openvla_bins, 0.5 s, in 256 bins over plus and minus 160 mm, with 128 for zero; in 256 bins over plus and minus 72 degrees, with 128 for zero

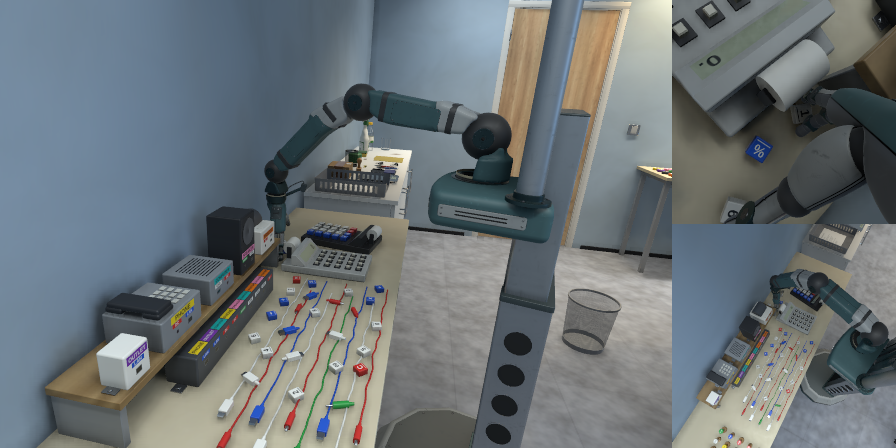R -183 44 1445, 0 56 83, -8 82 -56, 96, tips 26 -10 124, 26 139 102, 4 113 124. Base. Camera 1373, 5 -95 -32

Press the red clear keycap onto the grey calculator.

164 136 110 124 203 153 255 128 128 128 128 128 128 127 128 128 128 128 128
